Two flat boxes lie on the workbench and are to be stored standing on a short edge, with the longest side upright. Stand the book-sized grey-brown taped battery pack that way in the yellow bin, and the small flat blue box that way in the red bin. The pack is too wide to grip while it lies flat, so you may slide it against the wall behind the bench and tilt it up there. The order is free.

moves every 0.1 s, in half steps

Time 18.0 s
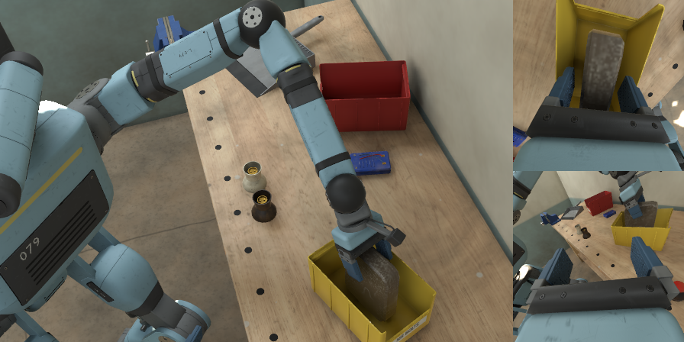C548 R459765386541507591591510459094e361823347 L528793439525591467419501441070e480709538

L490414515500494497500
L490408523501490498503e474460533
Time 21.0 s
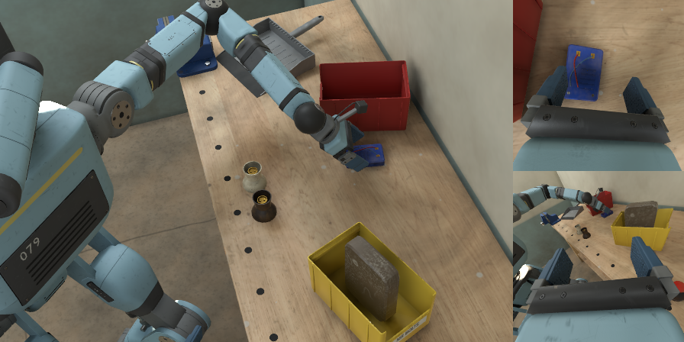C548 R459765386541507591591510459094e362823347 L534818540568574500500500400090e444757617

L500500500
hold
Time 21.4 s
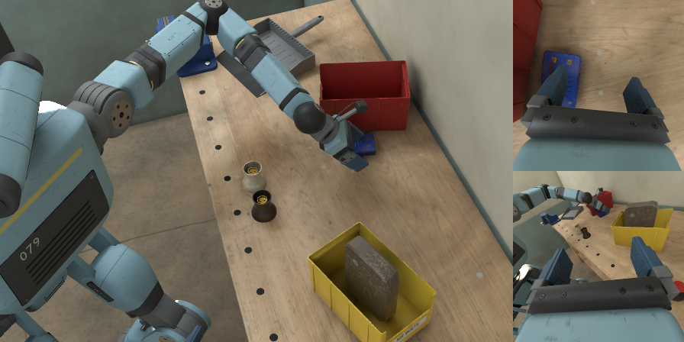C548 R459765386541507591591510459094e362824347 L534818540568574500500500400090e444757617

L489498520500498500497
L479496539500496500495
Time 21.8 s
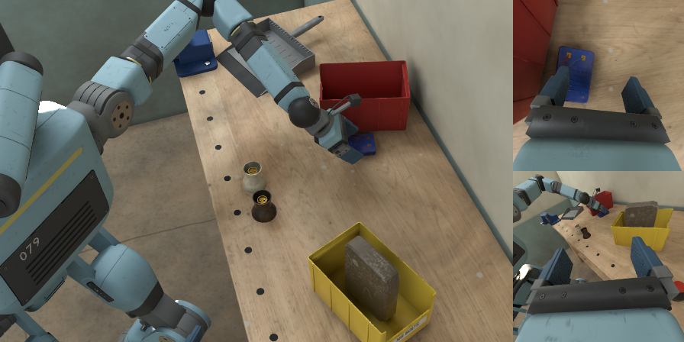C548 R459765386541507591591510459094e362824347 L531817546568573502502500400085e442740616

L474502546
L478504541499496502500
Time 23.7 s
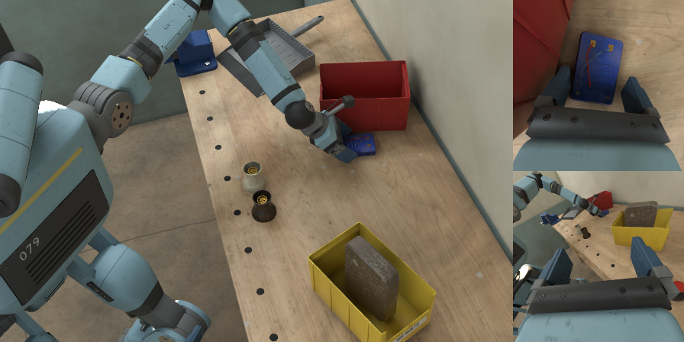C548 R459765386541507591591510459094e361823347 L528827555568574503506499400082e442738617

L500500500501498498460
L500500500500500500460
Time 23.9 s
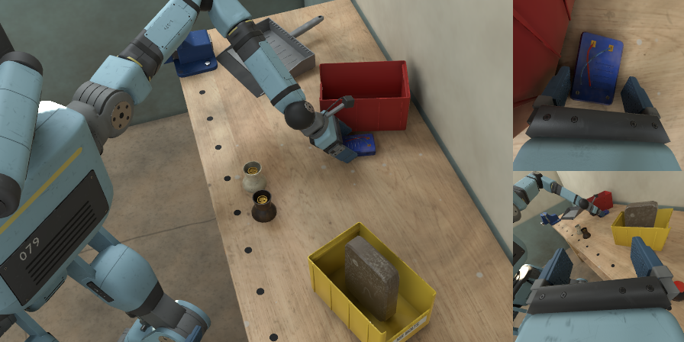C548 R459765386541507591591510459094e361823347 L528827555568573504507500400073e442738617

L500500500500500500460
L500500500500500500460
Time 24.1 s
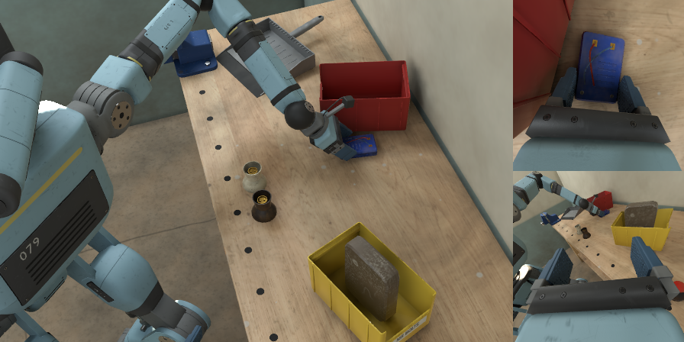C548 R459765386541507591591510459094e361823347 L528827555568573504506500400064e442738617

L500500500500500500490
L500500500500500500490
L500500500500500500490
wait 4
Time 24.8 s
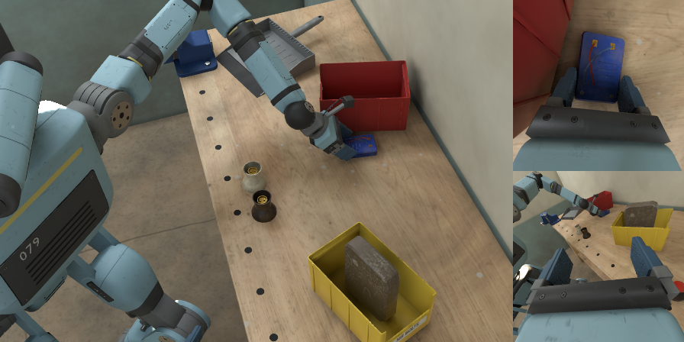C548 R459765386541507591591510459094e361823347 L528827555568573504506500400064e442738617

L499474492
L500446484e498460493
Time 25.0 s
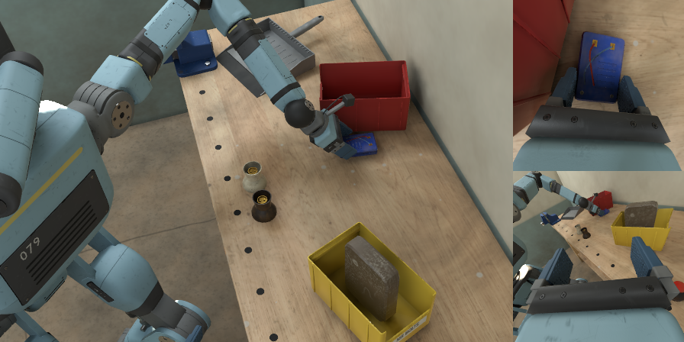C548 R459765386541507591590510459094e361823347 L528825555568574504506500400064e442737616

L498418480
L497402482
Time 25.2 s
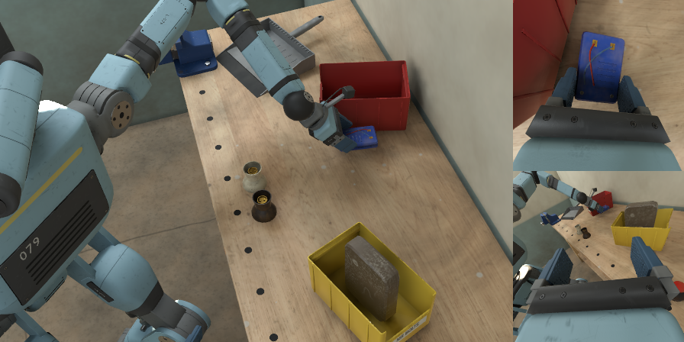C548 R459765386541507591591510459094e361823347 L528816553568573504506500400064e441730615

L497398488504506501500e480416484
L499406494510512500500e479412478
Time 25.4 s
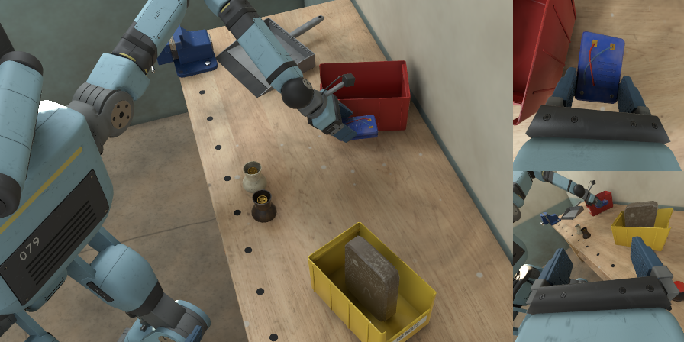C548 R459765386541507591591510459094e361823347 L528802551568574504503502400064e438721614

L500424497521524499500e482414471
L501444498531534499500e487420464
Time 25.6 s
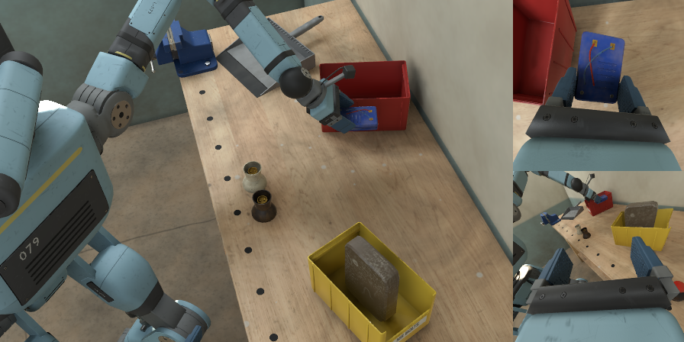C548 R459765386541507591591510459094e361823347 L528794551568573504492512401064e436711611

L501456498534538502500e490424461
L500460500534538502500e490426458
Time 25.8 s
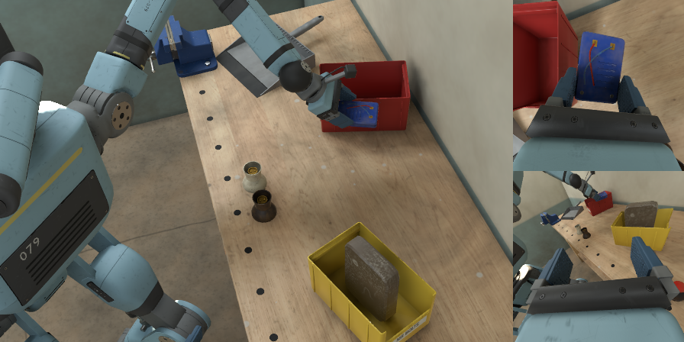C548 R459765386541507591591510459094e361823347 L528790551568573503478525406064e435702606

L499462502534538499500e488428454
L499464502534538499500e489432450
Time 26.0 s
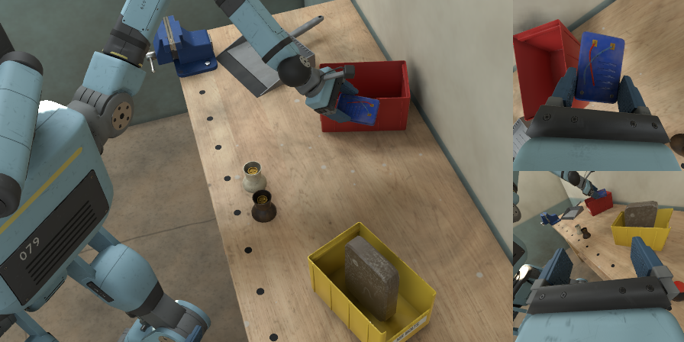C548 R459765386541507591591510459094e361823347 L528786551569572503464537414064e434694601

L500466503536538500500e488434447
L502468504536538500500e486450460
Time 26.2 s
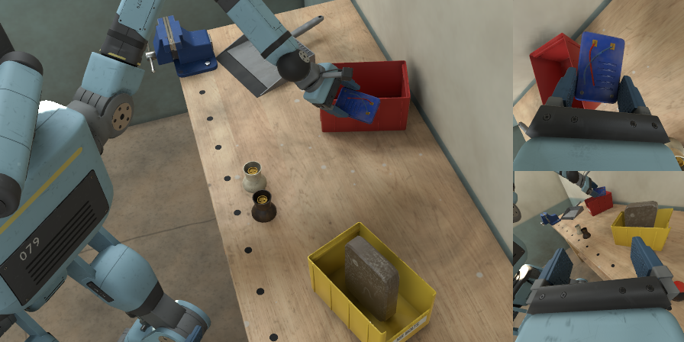C548 R459765386541507591591510459094e361823347 L528782551569572503452549427064e432687595

L501468506534538499500e481470482
L501468508534538499500e478482495
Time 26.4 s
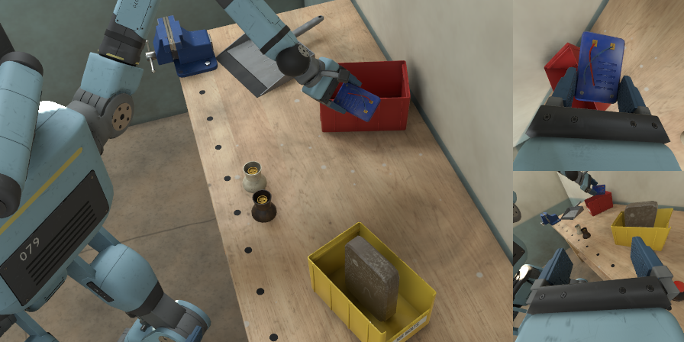C548 R459765386541507591591510459094e361823347 L528779551570572502445556438064e430683593

L501472511537538499500e480486499
L502474514537538499500e479488501
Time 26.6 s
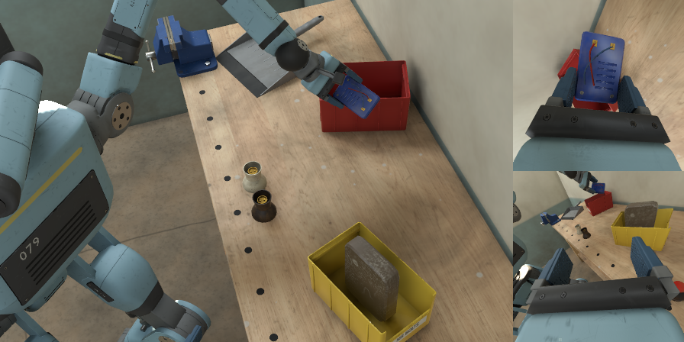C548 R459765386541507591591510459094e361823347 L528776553571571501435565460064e428681593

L503474515535538497500e479490504
L503476518535538497500e481494505
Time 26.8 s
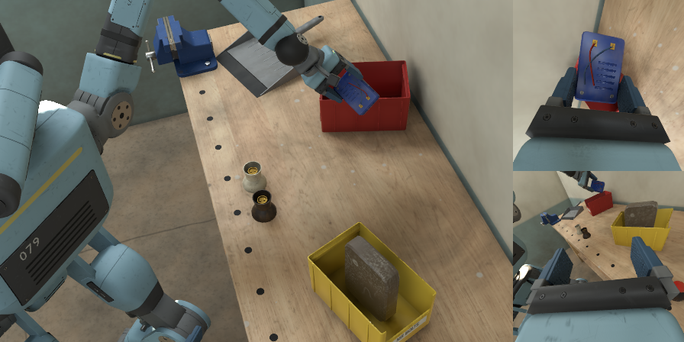C548 R459765386541507591591510459094e361823347 L528774554571570501432569474064e426680593

L503480522537536499500e482496506
L504484524537536499500e484500508
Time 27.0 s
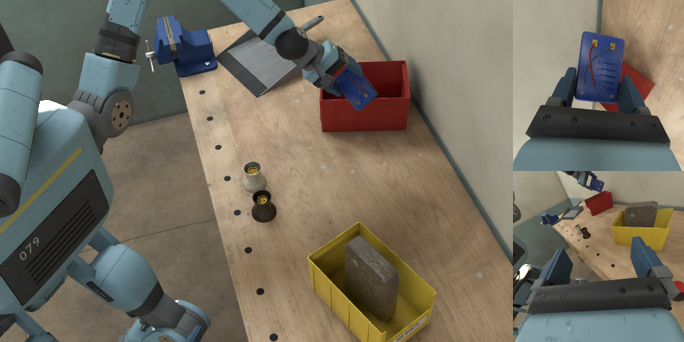C548 R459765386541507591591510459094e361823347 L529771557572570500430572499064e424680594

L504488527537538499500e486504512
L503492528537538499500e486506514
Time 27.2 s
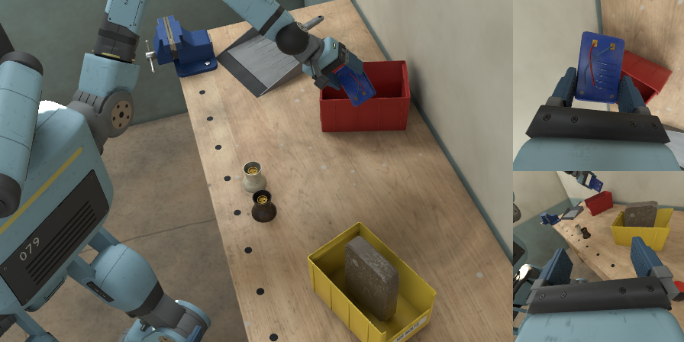C548 R459765386541507591591510459094e361823347 L529770560572569499432571520064e422680595

L504496527537536499500e489510517
L505500529537536499500e491512518
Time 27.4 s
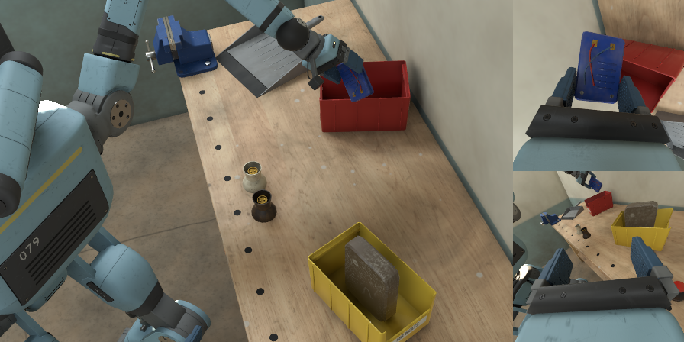C548 R459765386541507591591510459094e361823347 L530770564572569499437567539064e421681596

L505502529537536499500e491514518
L505504529537536499500e492514517
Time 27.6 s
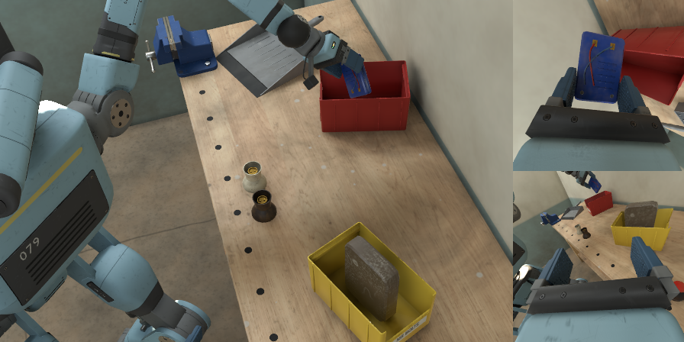C548 R459765386541507591591510459094e361823347 L530770567573569499444560557064e420682598

L505506529538536497500e498500499
L505508529537536496500
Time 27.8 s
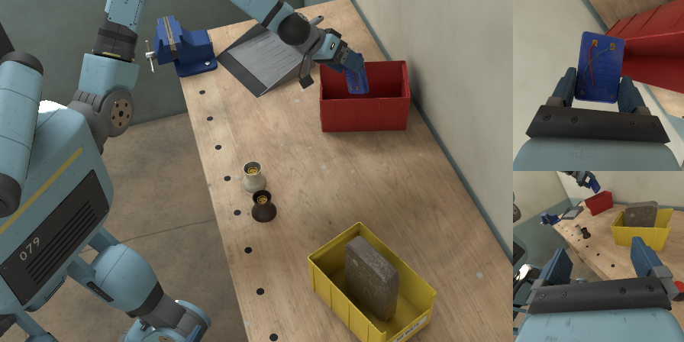C548 R459765386541507591591510459094e362824347 L531771570573568498454552572064e420682599

L505508529538536497500
L505510532538536497500
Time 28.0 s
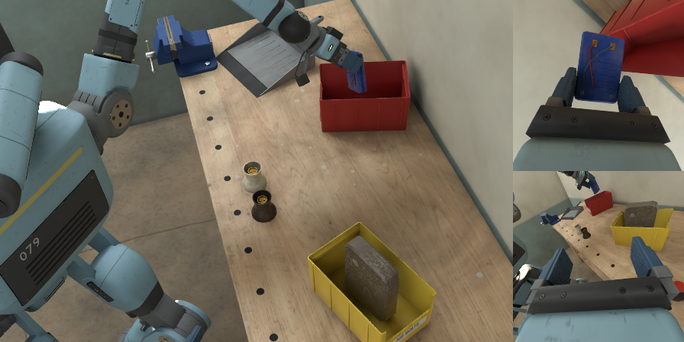C548 R459765386541507591591510459094e362824347 L532772574574567498466540585064e420681596

L507510533538536497500
L505510535538536497500
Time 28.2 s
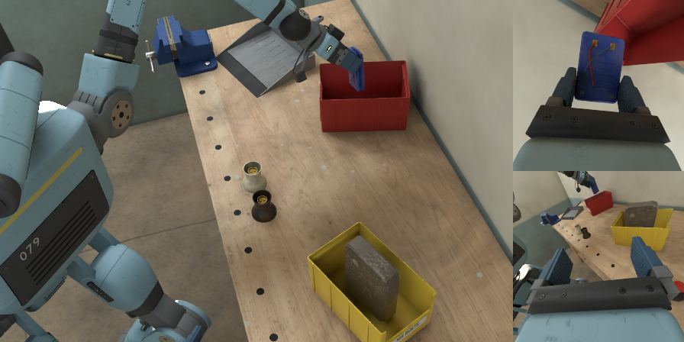C548 R459765386541507591591510459094e362824347 L532773577574567497479527594064e421680595

L506510538538534497500
L506510541535532497500
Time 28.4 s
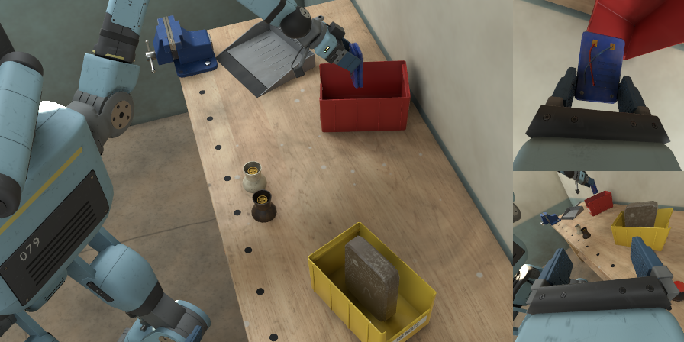C548 R459765386541507591591510459094e362824347 L533774581575566497489517598064e422680595

L506514543530528498500
L506514543521520499500
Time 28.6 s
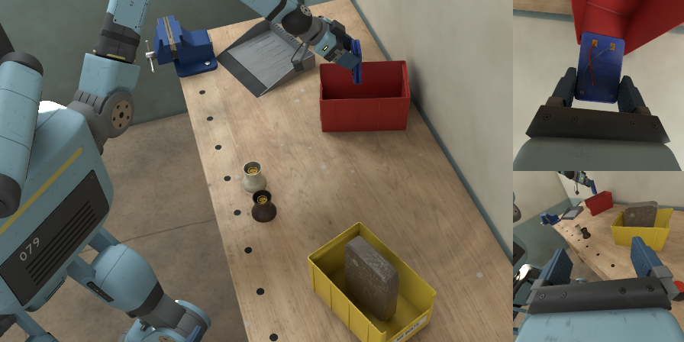C548 R459765386541507591591510459094e362824347 L534776587575566496502503600064e422681596

L504510527511510499500
L501502508
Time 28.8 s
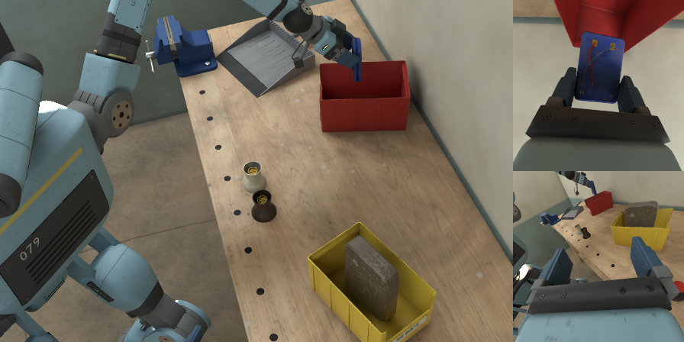C548 R459765386541507591591510459094e362824347 L534777589575566496505500600064e423682597

hold
hold
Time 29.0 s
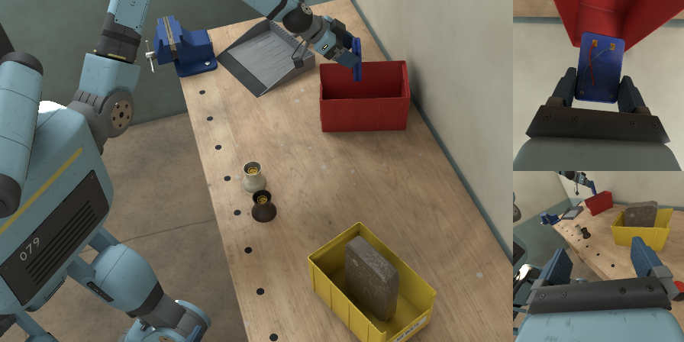C548 R459765386541507591591510459094e362824347 L534777589575566496505500600064e423683597

hold
hold
L500528500
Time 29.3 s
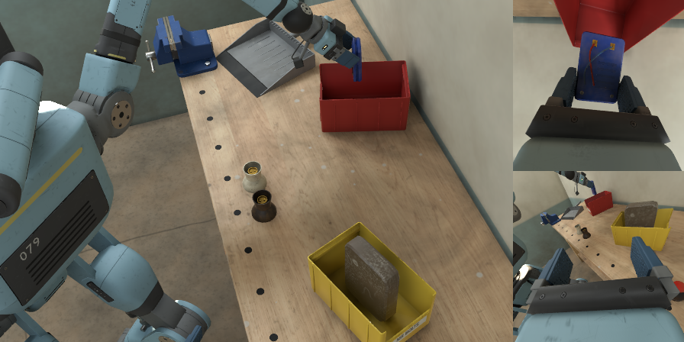C548 R459765386541507591591510459094e362824347 L534777589575566496505500600064e423683597

L502558501
L503576502
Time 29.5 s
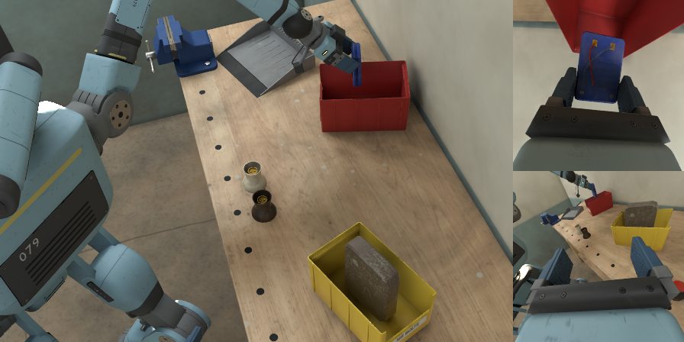C548 R459765386541507591591510459094e362824347 L534783589575566496505500600064e424689603

L503580502
L502580501e505592561
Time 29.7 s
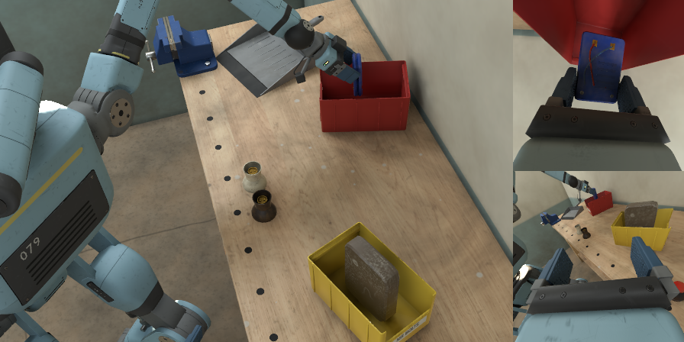C548 R459765386541507591591510459094e362824347 L535792589575566496505500600064e425698609

L500578500
L500572500e504586544
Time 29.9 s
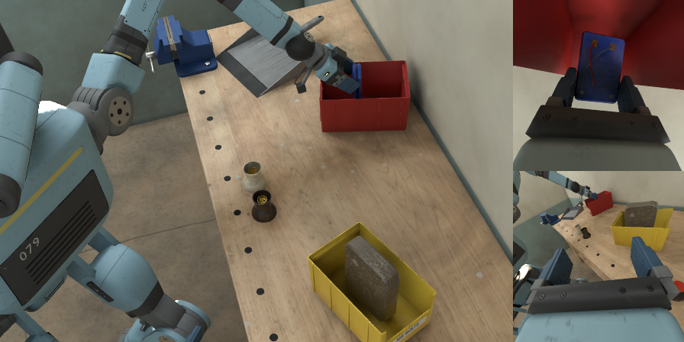C548 R459765386541507591591510459094e361823347 L535799589575566496505500600064e426708615

L502564501e502574532
L501544498e503550518
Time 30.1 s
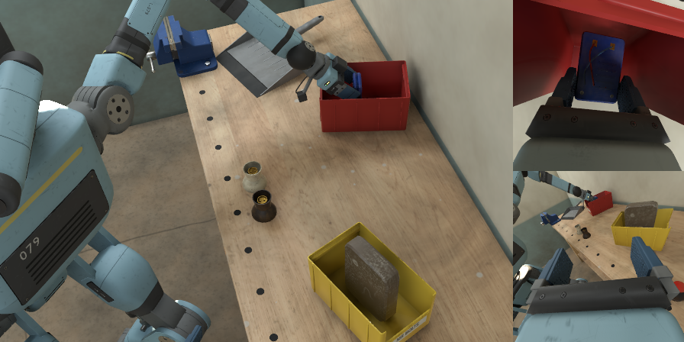C548 R459765386541507591591510459094e361823347 L535809590575566496505500600064e426717619

L498528499
L497518500
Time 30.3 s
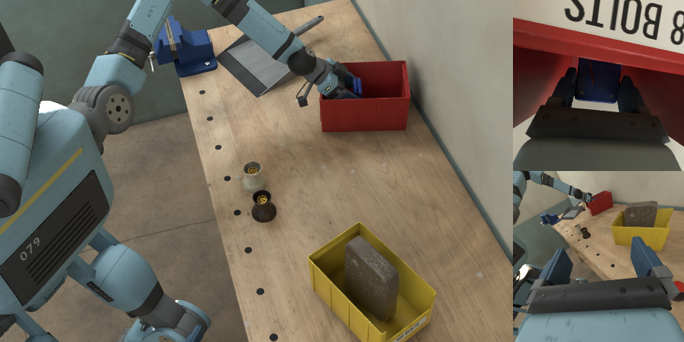C548 R459765386541507591591510459094e362824347 L535812589575566496505500600064e426721620

L500516500
L500514500
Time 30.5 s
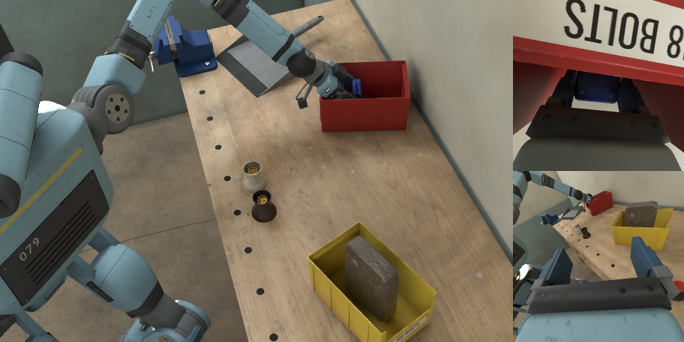C548 R459765386541507591591510459094e362823347 L535813589575566496505500600064e426722621

hold
hold
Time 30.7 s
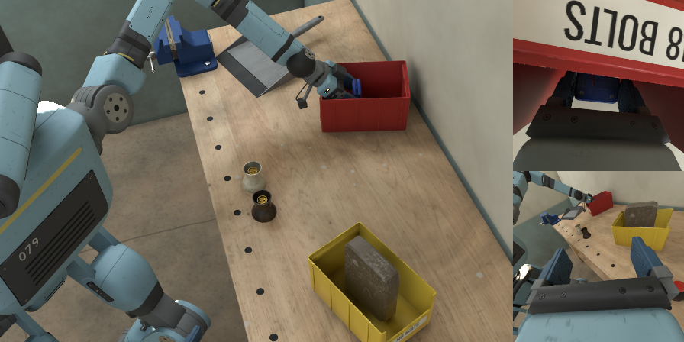C548 R459765386541507591591510459094e362824347 L535813589576565496505500600064e426722621

hold
L502502501500500500500
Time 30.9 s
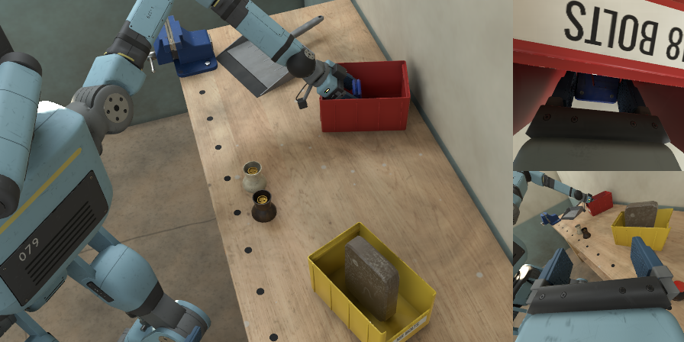C548 R459765386541507591591510459094e362824347 L535813589576565496505500600064e426722621

hold
hold
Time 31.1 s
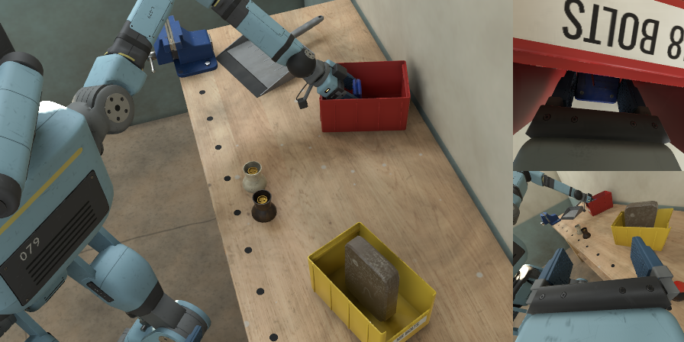C548 R459765386541507591591510459094e362824347 L535813589576565496505500600064e426722621

hold
L500500500
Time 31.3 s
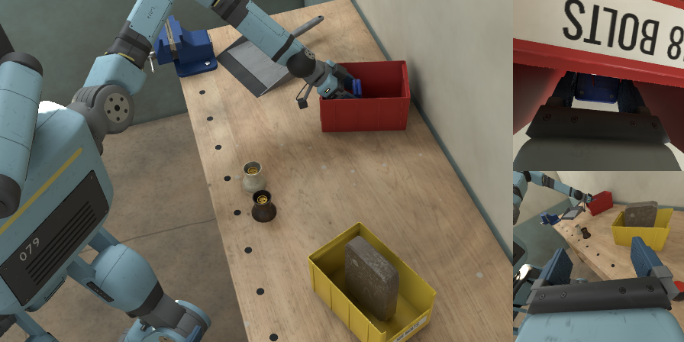C548 R459765386541507591591510459094e362824347 L535813589576565496505500600064e426722621

hold
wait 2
L500500500500500500518
